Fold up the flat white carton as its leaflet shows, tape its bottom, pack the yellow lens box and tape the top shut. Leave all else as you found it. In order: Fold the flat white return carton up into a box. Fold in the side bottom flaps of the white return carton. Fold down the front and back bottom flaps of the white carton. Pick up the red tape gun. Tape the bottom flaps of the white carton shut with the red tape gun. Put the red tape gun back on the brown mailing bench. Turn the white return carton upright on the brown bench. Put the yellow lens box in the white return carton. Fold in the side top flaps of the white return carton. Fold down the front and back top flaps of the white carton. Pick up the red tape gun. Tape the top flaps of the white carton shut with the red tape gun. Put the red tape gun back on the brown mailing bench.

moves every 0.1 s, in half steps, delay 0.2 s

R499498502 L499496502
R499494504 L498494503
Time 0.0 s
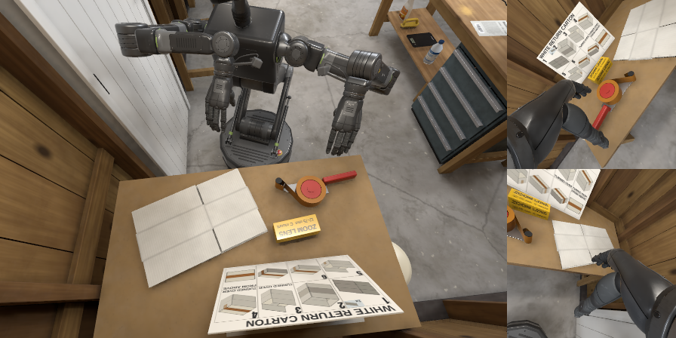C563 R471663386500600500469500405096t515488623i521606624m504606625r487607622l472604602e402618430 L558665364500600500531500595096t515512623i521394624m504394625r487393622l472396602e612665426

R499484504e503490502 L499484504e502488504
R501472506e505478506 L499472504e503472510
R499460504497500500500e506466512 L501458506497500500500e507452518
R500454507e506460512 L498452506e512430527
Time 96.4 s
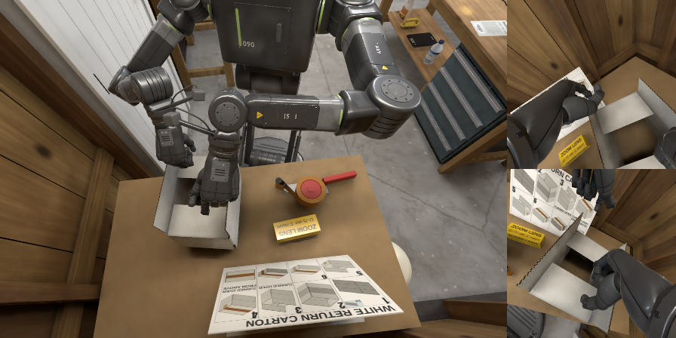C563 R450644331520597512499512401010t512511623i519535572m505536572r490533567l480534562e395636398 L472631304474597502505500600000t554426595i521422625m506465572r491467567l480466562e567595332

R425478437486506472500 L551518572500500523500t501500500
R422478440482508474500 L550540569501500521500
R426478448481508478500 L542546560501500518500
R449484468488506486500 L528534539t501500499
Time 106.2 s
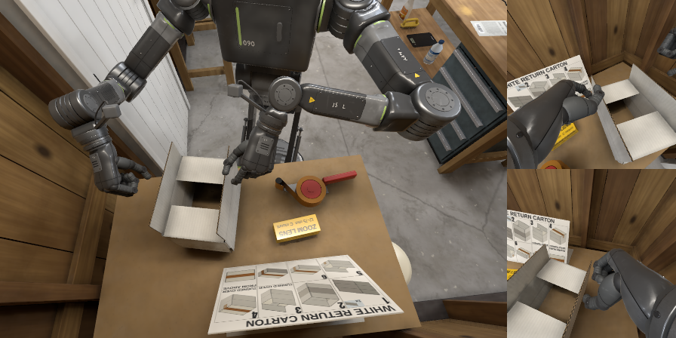C563 R426637309547588496491500400008t508513622i519535572m505536572r490533567l480534562e393635402 L485637321453588504509500600000t553426595i521422625m506465572r491467567l480466562e588605337

hold
R500500503500500497500 L503500502
R491508505498500486500 L513510503500500507500
R480518510498500470500 L522522504501500516500t501500499
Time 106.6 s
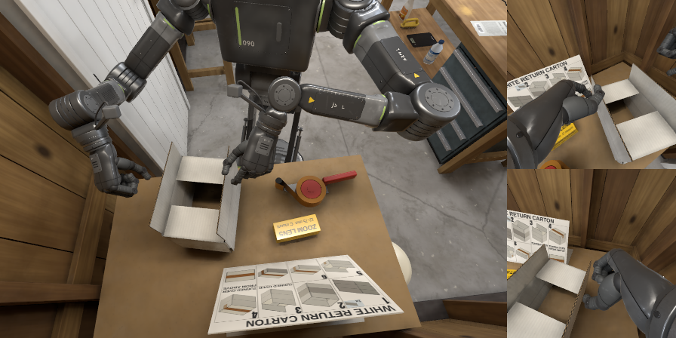C563 R426637309547588496491500400008t508513622i519535572m505536572r490533567l480534562e393636402 L484638321453588504509500600000t554426595i521422625m506465572r491467567l480466562e588605337

R472526514496498462500 L531532506501500521500
R473530512496498459500 L528532506503500520500e554528531
R485538509497500465500 L515538504500498513500
R499548504498500470500 L499546502
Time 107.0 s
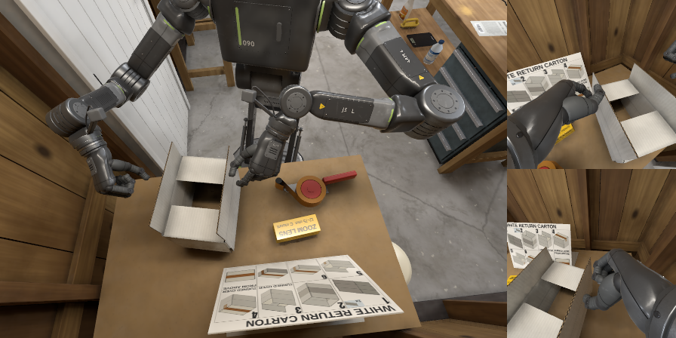C563 R422641311566575495492500400008t508513622i519535572m505536572r490533567l480534562e393641408 L489643322443582505508500600000t555426594i521422625m506465572r491467567l480466562e597611342

R507556500498500473500 L490556503t501500499
R513552500497500478500 L483550502
R541536499 L459536504
R571518496 L434518507e431520475
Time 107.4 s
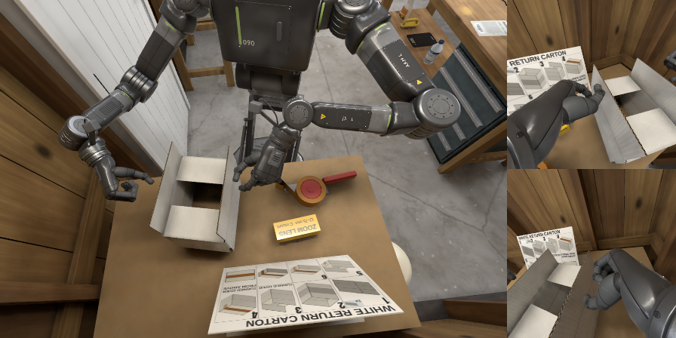C563 R423651311579561493492500400008t508513622i519535572m505536572r490533567l480534562e398649411 L487653322441581504508501600000t556426593i521422625m506465572r491467567l480466562e597618344

R576508496500500507500 L428510508e427514474
R564510496502500514500 L442510506500500500500t498500501e438512482
R558516497502500517500 L448518508e447518490
R557526498501500518500 L453524509t498500502
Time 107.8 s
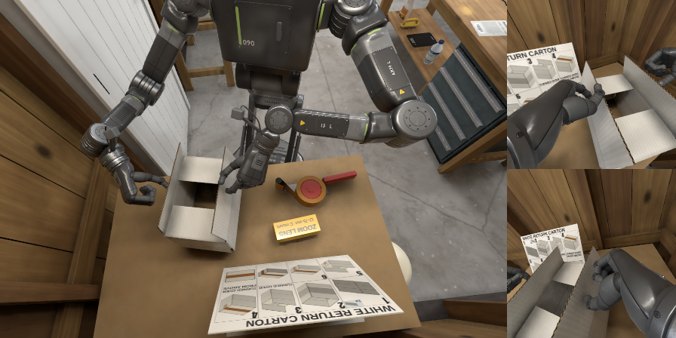C563 R434654310577563493492499400008t504513621i519535572m505536572r490533567l480534562e401652411 L475656323442581504507501600000t556426593i519423625m506465572r491467567l480466562e584621340

R548530499503502520500 L460528507
R540532500503502520500 L468530506t498500502
R533530500503502520500 L478530506
R527530501501500521500 L485528506t499500501
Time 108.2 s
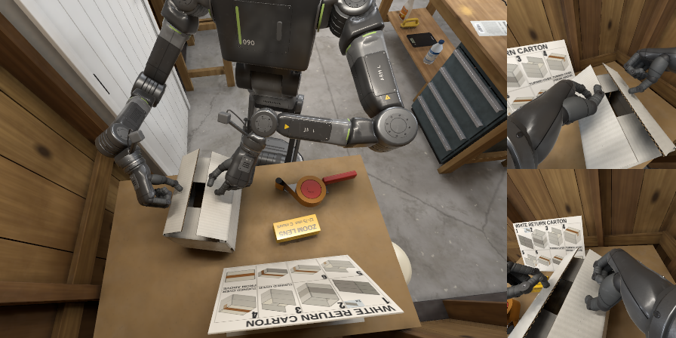C563 R442659310568573494492500400008t504513621i519535572m505536572r490533567l480534562e403652410 L468661323441581503507501600000t553426595i520423625m506465572r491467567l480466562e577625339

R520526500501500518500 L490526503501502498500
R516524502501500516500 L493524502501502496500
R512518501500502510500 Lt501500500
L498510503t501500499
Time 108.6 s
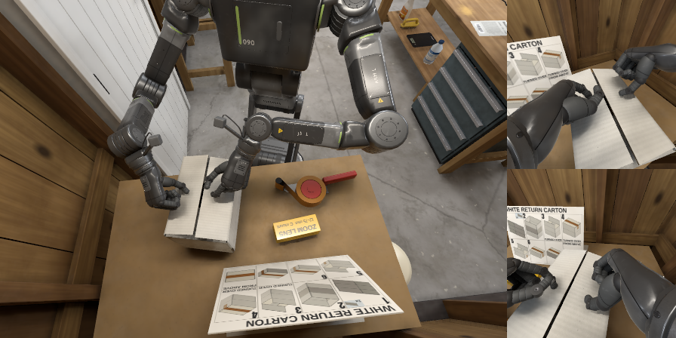C563 R445664309559581496492500400008t506513622i519535572m505536572r490533567l480534562e404652408 L465665324442581503507501600000t552426596i521422625m506465572r491467567l480466562e574628340

hold
hold
Lt501500499
R493488502500500497500 L512486501
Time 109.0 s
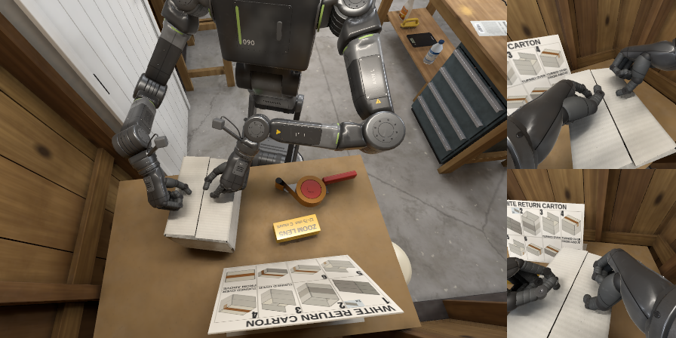C563 R445665309557582495491500400008t508513622i519535572m505536572r490533567l480534562e404652408 L465666324443582503508501600000t553426595i521422625m506465572r491467567l480466562e574628340

R476460505499500492500 L530458500503500502500e529472495
R458436506499500492500 L547434498e548456494
R450426507499500494500 L555426497t501500499e554452496
R447422507 L557422498e556452500
R444422507498500499500 L557424498e559452502
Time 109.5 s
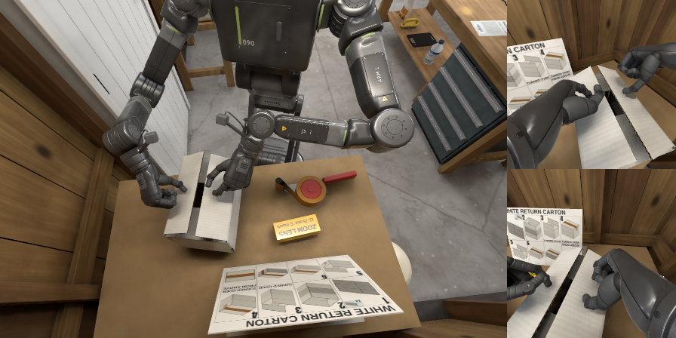C563 R440657310561579495492500400008t508513622i519535572m505536572r490533567l480534562e400649408 L470658323442581504507500600000t554426595i521422625m506465572r491467567l480466562e581622339

R455438506 L546440500e545462504
R476466505 L527466501e525480504
Lt501500499e509494502
hold
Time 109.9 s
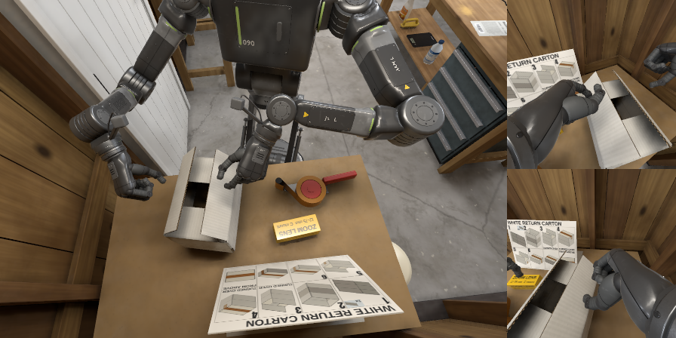C563 R431644311561579495492500400008t508513622i519535572m505536572r490533567l480534562e396643407 L480645323442581504508500600000t555426594i521422625m506465572r491467567l480466562e589614339

L499500502499500502500
hold
Lt498500501
Rt501500500
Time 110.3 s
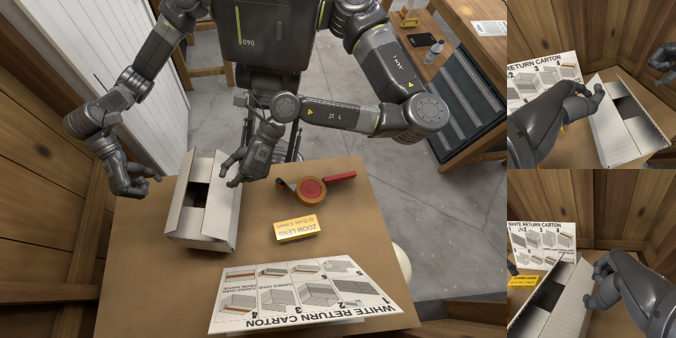C563 R430644311561579495492500400008t508513622i519535572m505536572r490533567l480534562e396643407 L480645323441581504508500600000t556426593i521422625m506465572r491467567l480466562e589615340

Rt501498501i501499513m500500505r500500501
Rt505490502i501510539m500504521r500499512l501500504 Lt499500501
Rt504482502i502542553m499528545r498518542l500505527 Lt499500501
Rt503479500i501562540m499558548r496549553l495532545 Lt499500501
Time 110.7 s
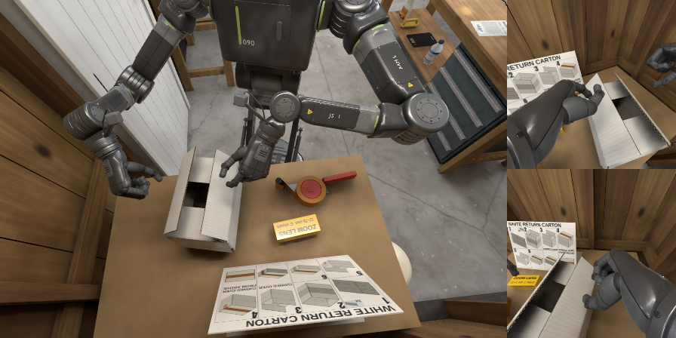C563 R430644311561579495492500400010t509510623i520534587m505536578r491533570l480534563e396643407 L480645323441581504508501600000t554426594i521422625m506465572r491467567l480466562e589615340

Rt504485499i500556515m499564531r497571540l491560538 Lt499500501
Rt503491499i500535498r499559515l490563515
Ri500516496m500522499l496537498
Rr500511498l501515495
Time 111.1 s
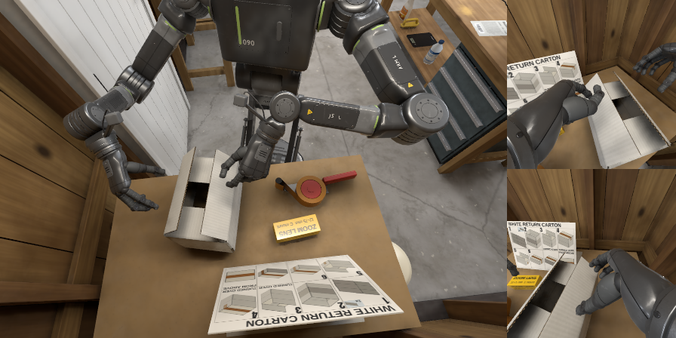C563 R430644311561579495492500400095t515489623i521598626m504599626r487596624l472586609e396643407 L480645323441581504508501600000t553426595i521422625m506465572r491467567l480466562e589615340

Rm500503500r500503499l501508496 Lt501500500
Li500499500
Lt503497498i500489500m499499507r500501501
Lt508487491i502467495m499487534r499498517l501501505
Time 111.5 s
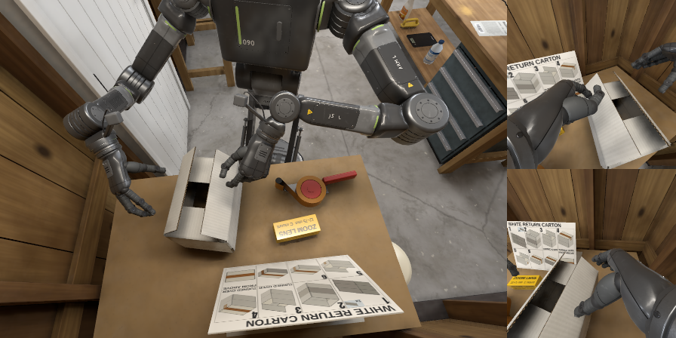C563 R430644311561579495492500400096t515488623i521606624m504606625r487607622l472604603e396643407 L480645323441581504508501600000t553426595i521422625m506465572r491467567l480466562e589615340

Lt506476483i504449483m498437555r496465550l496490528
Lt501473479i505452476m499392529r490411544l485454543
Lt495481485i503470481m499401501r493394513l480416521
Lt497493494m500443480r495421483l484420495
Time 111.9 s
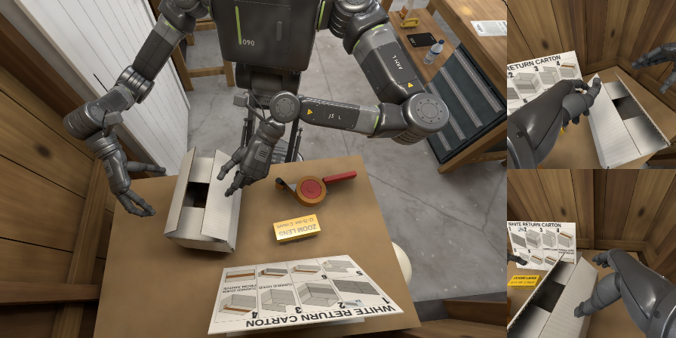C563 R430644311561579495492500400096t515488623i521606624m504606625r488607622l472605602e396643407 L480645323441581504508501600000t563405580i525373612m505410628r487437617l476457590e589615340

Lt495497499i501493493r500471484
Li501495495m500492492r500490491
Lt497499501m500494494r500495495
Lt499500501m500495495
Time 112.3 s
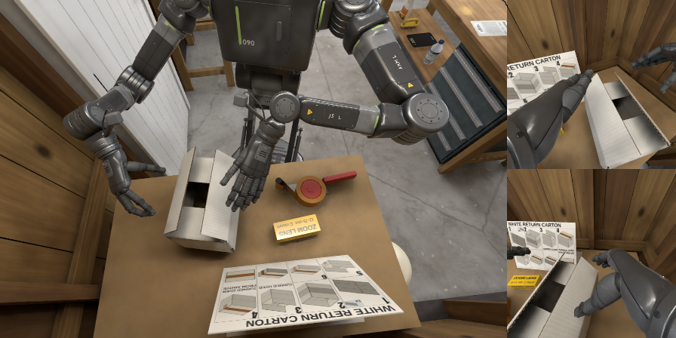C563 R430644311561579495492500400096t515488623i521606624m504606625r488607622l472605602e396643407 L480645323441581504508501600026t557396574i527358599m505353608r482360602l461378586e589615340

Lm500497498
Lt502501500i500500499m500498498
Lm500499499
Lt501500500i500500499
Lt499499500
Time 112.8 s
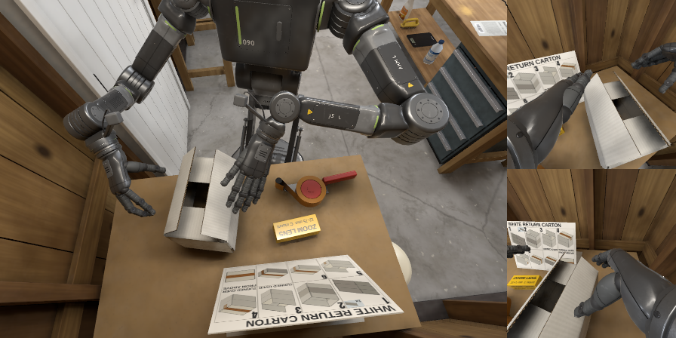C563 R430644311561579495492500400096t515488623i521606624m504606625r488607622l472605602e396643407 L480645323441581504508501600030t556396575i527357597m505347602r482355597l460378586e589615340

hold
Lt500500499
Lt499500500
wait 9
R503462512t500506501i500498500m500498500r500498500l500499501 L528482499
R506424522t500513501i500493501m500492500r500493500l501495503 L554464499
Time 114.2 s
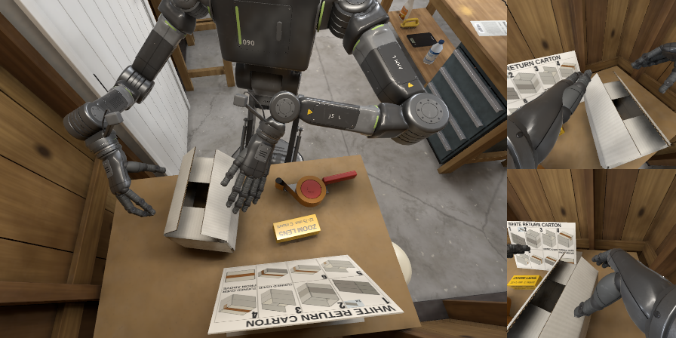C563 R430644311561579495492500400096t515488623i521606624m504606625r488607622l472605602e396643407 L480645323441581504508501600030t555396575i527357596m505347602r482355597l460378586e589615340

R508398529t500517501i500488501m500488500r500488500l501491505 L572452498500500500500
R512402530t500515501i500485501m500488500r500488500l501491505 L571452499
R510402530t500507500i500487500m500488500r500488500l500490504 L571452499e566460533
R508404529i500499500m500498500r500494500l500493503 L567454498e563460536
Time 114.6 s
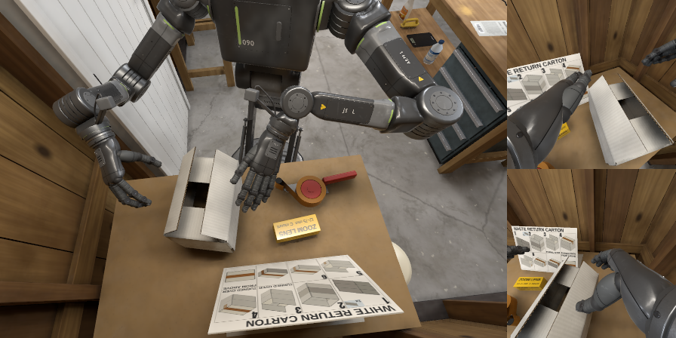C563 R431630315561579495492500400080t515502624i521596625m504597625r488597622l472598606e393637404 L490639322441581504508500600030t555396575i527357596m505347602r482355597l460378586e601610344

R507402530t500511500i500497500m500498500r500494500l500496501 L567454498
R506408528t499503500i500497500m500498500r500498500 L564456499
R505438519m500495500r500496500l500498500 L544470498
R503472510t500497500i500497500m500495500 L519486502
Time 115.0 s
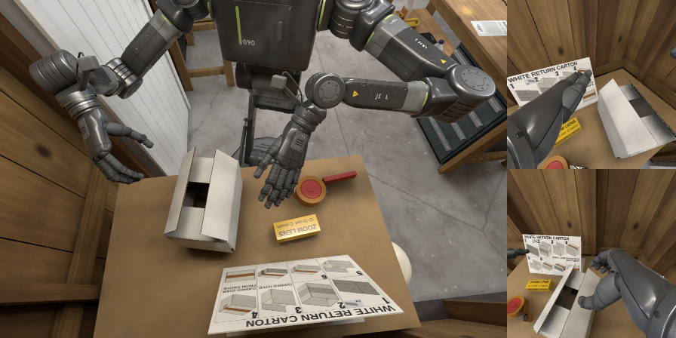C563 R433611320561579494491500400064t515511624i521589625m504591625r488588622l473588609e390628400 L503630321441581504508501600030t555396575i527357596m505347602r482355597l460377586e613603352

R500496503m500496500
hold
L499498502
hold
